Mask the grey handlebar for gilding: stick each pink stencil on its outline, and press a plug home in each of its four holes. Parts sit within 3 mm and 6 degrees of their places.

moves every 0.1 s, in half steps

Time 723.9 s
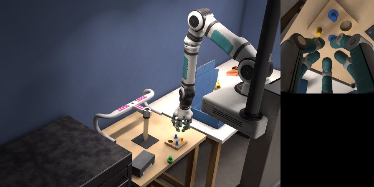C529 R568786673497599513441488580026t500479647i520493647m512517646r487517647l480493647e576621659

R518524492514466491500
R516524494514466491500
R514522495515466489500
R512520495515466487500
R509518496515468487500
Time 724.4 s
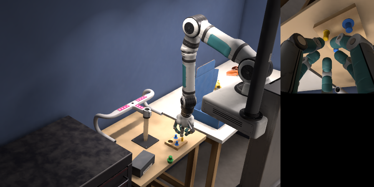C529 R572792672501596526417486554026t500479647i520493647m512517646r487517647l480493647e570629658

R507516498515468487500
R504514499513472487500
R504510501511478490500
R504506501506488493500
hold
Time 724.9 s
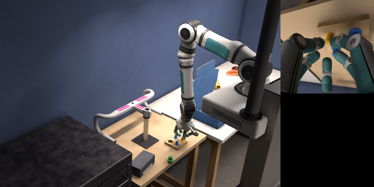C529 R572795673503593535407489536026t500479647i520493647m512517646r487517647l480493647e565635655

R502498499
hold
hold
R501510504
R502524511501498502500
R503532511
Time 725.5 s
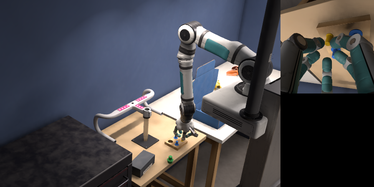C529 R572798673503593536407489536026t500479647i520493647m512517646r487517647l480493647e565638656

R503532511
R502528507
R501522502
R502512500
hold
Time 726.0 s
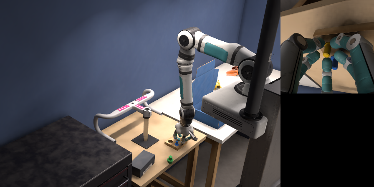C529 R572805675502593536407489535026t500479647i520493647m512517646r487517647l480493647e565645658

hold
Rt500502500i498500500r501499500l501500500
Rt500506500i495502500m498497500r503497500l505502500
Ri495502500m497496500r503496500
Rt500506500i494502500r503496500l505502500
Rt500506500i494502500m497496500r503496500l506502500
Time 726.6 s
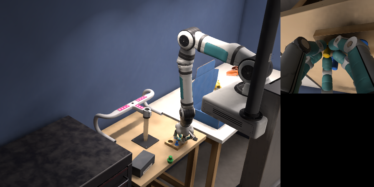C529 R572805675502593536407489535017t500485647i516495647m510514647r490514647l484495647e565645658

Rt500506500i494502500m497496500r503496500l506502500
Rt500506499i494502499m497496500r503495499l506502499
Rt500501499i498500499m497496500r501499499l507502499
Rt500505497i494502497m498497498r503496497l506501497
Rt500510494i487504492m494491493r507490493l512503492
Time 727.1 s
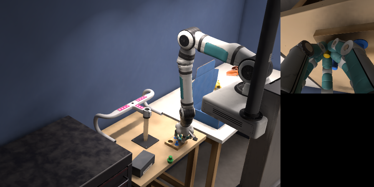C529 R572804675502593536407489535010t500489648i512496648m508511648r491512647l488496648e565644658

Rt500514492i481506488m490486489r511485489l518506488
Rt500515491i480506486m489485488r512483488l519506487
Ri480506487r511484489
Rt500514492l518505488
hold
hold
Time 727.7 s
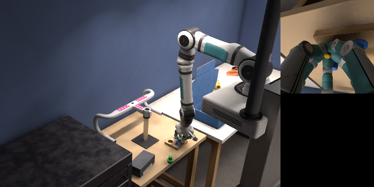C529 R572805675502593536407489535007t500490647i511497647m507510646r493511647l489497647e565645658

hold
hold
R500498502
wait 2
R501480502
R499458504498498501500r510484489l519504488
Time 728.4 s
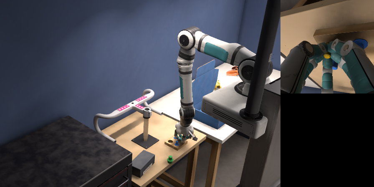C529 R572803675503593536407489535007t500490647i511497647m508510646r493511647l489497647e566643658

R490438508489490503500
R481428512481480504500
R461420524480472505500
R443420530484466506500
R428424532490466506500
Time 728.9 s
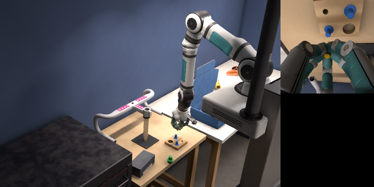C529 R565786679494597524403489521007t500490647i511497647m507510646r493510646l489497647e574622658

R422430535495466505500
R416434533497466505500
R414436533499468506500
R412438530503470505500
R410440530503470505500
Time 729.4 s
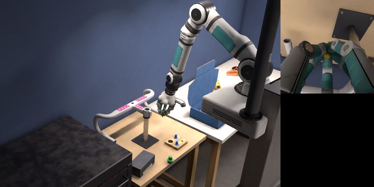C529 R540767688483597517402485488007t500490647i511497647m507510646r493510646l489497647e576610652

R407440527505470503500
R405442526505470503500
R406444524506470501500
R406446523506472501500
R407450521506472499500m488486489r509484489l519503488
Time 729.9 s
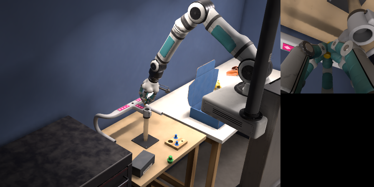C529 R516753694478596516408485463007t500490647i511497647m507510646r493510646l489497647e573608647

R409458519507470496500
R431478514504474493500
R459494509502482490500
R485500504501490494500
hold
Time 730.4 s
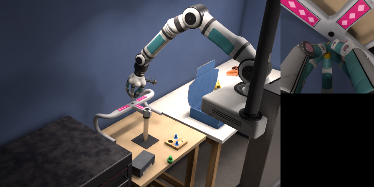C529 R497747698480597515419492443007t500490647i511497647m507510646r492510646l489497647e567614645

R504498499
hold
hold
hold
R504516499501500502500
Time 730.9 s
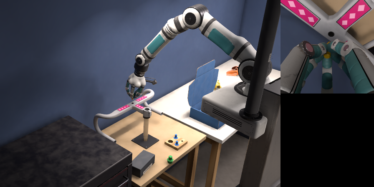C529 R497747698480597515419492442007t500490647i511497647m507510646r492510646l489497647e567614645

R507530498503500505500
R506532499
R504522501501500502500t501514492i481504488r510485489
R502516500
R502514499
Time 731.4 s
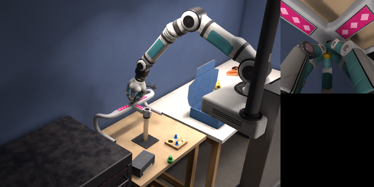C529 R498754698478596516419491442007t500490647i511497647m507510646r492510646l489497647e566617646

hold
hold
hold
R502514500
R502522500
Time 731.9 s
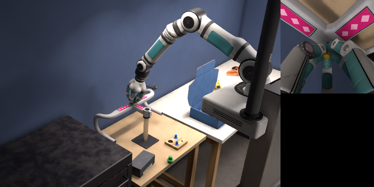C529 R498756698478596516419491442007t500490647i511497647m507510646r492510646l489497647e565618647

R502528500
R500526502t500514491i481506487m490486489r511485488l518506487
R500528502
hold
hold
hold
